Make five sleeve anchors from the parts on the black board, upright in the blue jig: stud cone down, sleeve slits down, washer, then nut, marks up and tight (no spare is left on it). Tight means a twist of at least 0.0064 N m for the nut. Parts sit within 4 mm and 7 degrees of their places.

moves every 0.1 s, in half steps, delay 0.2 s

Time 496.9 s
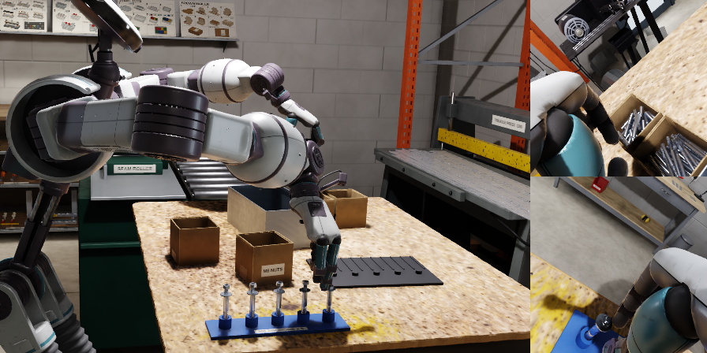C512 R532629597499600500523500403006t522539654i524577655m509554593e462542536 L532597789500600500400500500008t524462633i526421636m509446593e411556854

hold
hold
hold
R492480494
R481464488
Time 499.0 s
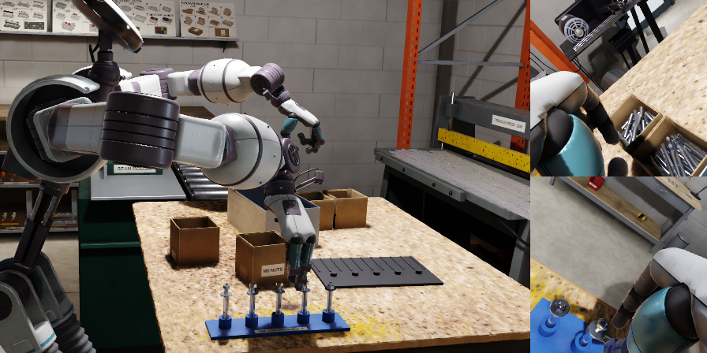C512 R519628592499600500523500403006t522539654i524577655m509554593e451544528 L532598789500600500400500500008t524462633i526421636m509446593e411556854

R516500479
R523500492e504492502
R522500506e517490512
R521498513e519494512
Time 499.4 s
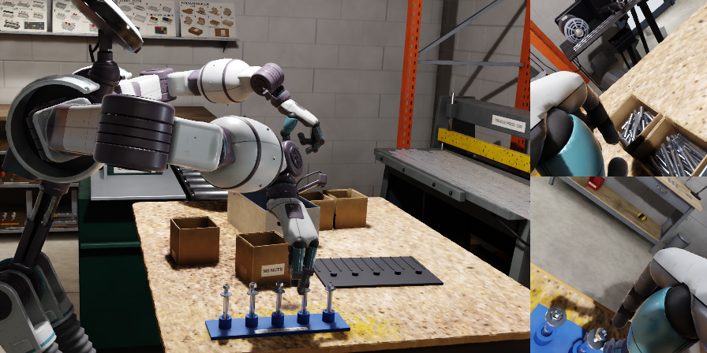C512 R521628588499600500523501403006t522539654i524577655m509554593e449544527 L532597789500600500400500500008t524462633i526421636m509446593e411556854

R521498508e517492512
R520504498
R523496501t501501499
R517504509
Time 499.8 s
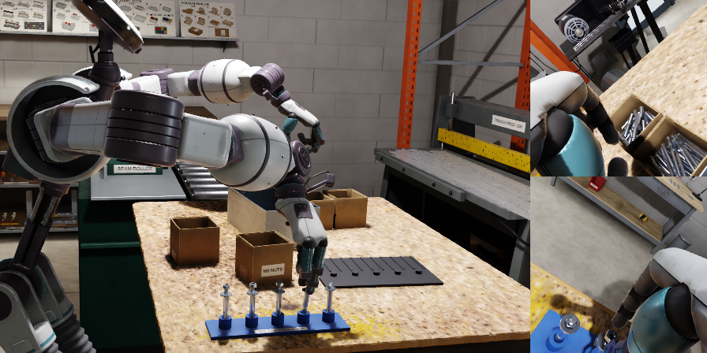C512 R525629590499600500523500403008t520537654i524577655m509554593e453543530 L532598790500600500400500500008t524462633i526421636m509446593e411556854

R505502526t501503499
R493498539t500501500
R481498532
R474500513
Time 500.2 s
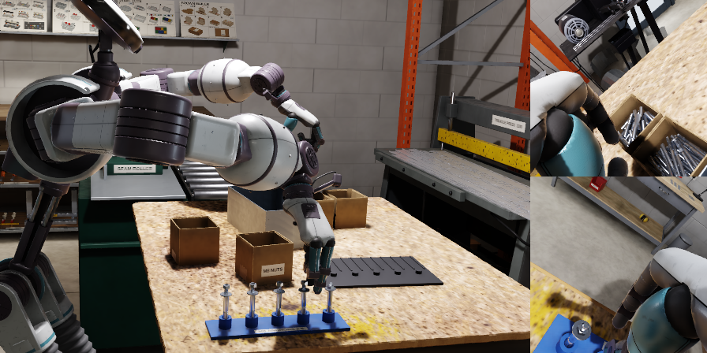C512 R528629593499600500523500403006t522539653i524577655m509554593e457542533 L532598789500600500400500500008t524462633i526421636m509446593e411556854

R477502496
R482502490
R482500492e488496493
R482500501
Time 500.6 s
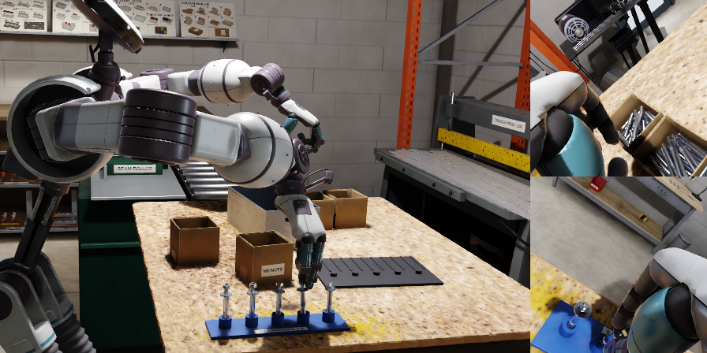C512 R523628596499600500523500403007t521539653i524578655m509554593e456543531 L532598790500600500400500500008t524462633i526421636m509446593e411556854

R480500499i500498499
R483498491i500498499
R492500471
R506500459
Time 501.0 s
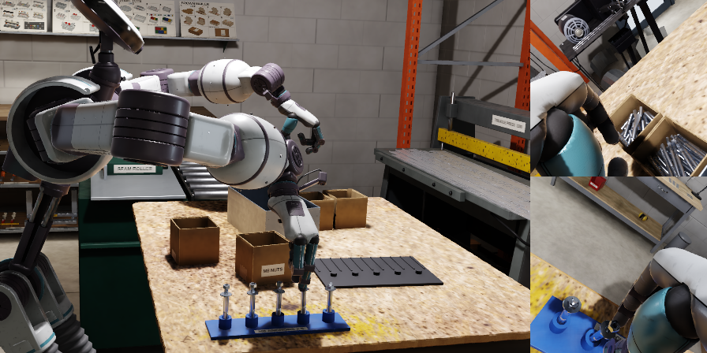C512 R520628595499600500523500403007t521539653i523577655m509554593e453543530 L532598790500600500400500500008t524462633i526421636m509446593e411557854

R517500468
R523500487
R522500506
R519500515e519492512
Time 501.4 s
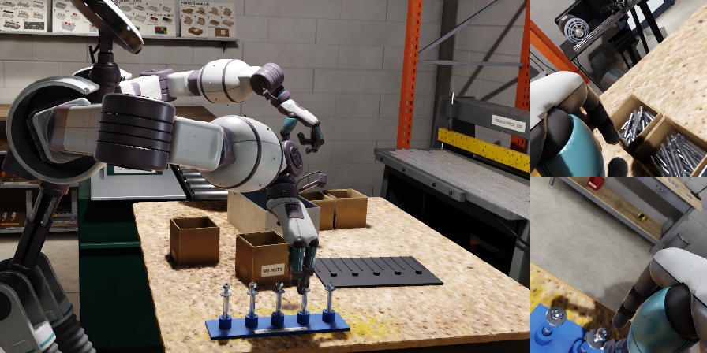C512 R521628588499600500523501403006t521539653i524577655m509554593e449544527 L532597789500600500400500500008t524462633i526421636m509446593e411557854

R521500508t501500500e517488512
R523500498
R521500499
R515504508t502504499
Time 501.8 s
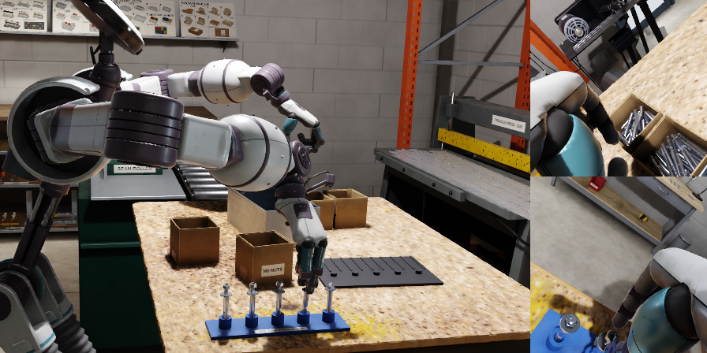C512 R525629590499600500523500403008t520537653i524577655m509554593e452543529 L532598790500600500400500500008t524462633i526421636m509446593e411557854

R505500526
R493498539
R481498532
R474500513t500499500
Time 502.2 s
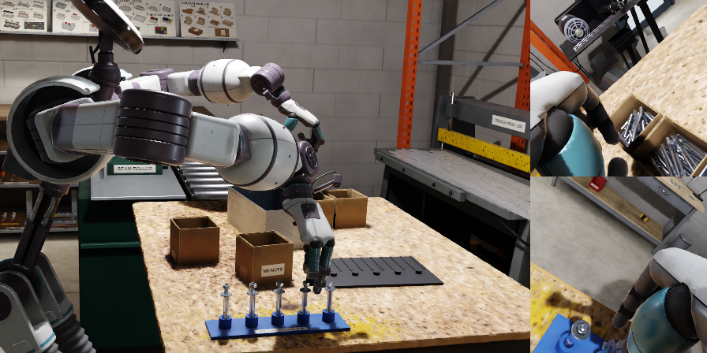C512 R528629593499600500523500403006t522539653i524577655m509554593e457542533 L532598789500600500400500500008t524462633i526421636m509446593e411557854

R477502496
R482502490i500501500
R483502494e488494493
R482500501
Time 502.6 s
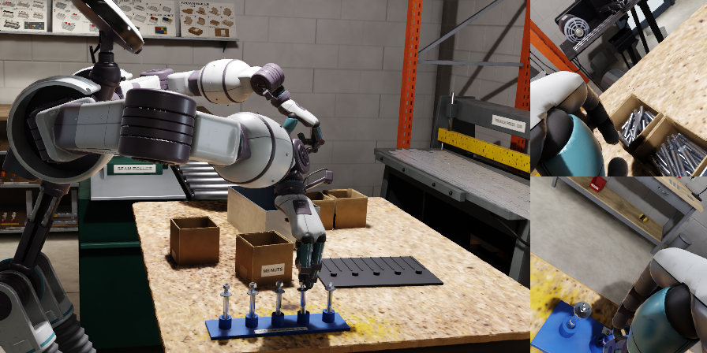C512 R524628596499600500523500403007t522539653i524578655m509554593e456543531 L532598790500600500400500500008t524462633i526421636m509446593e411557854

R480498499i500497500
R480504494
R490498493
hold
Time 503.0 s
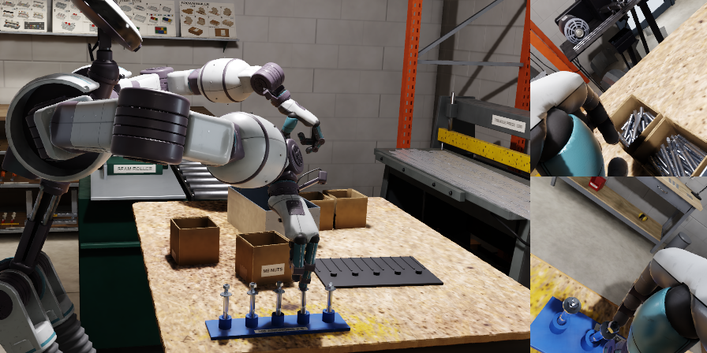C512 R520629595499600500523500403008t522539653i523579655m509554593e454542531 L532598789500600500400500500008t524462633i526421636m509446593e411555854

Ri500501500
hold
R500500497
R503500480
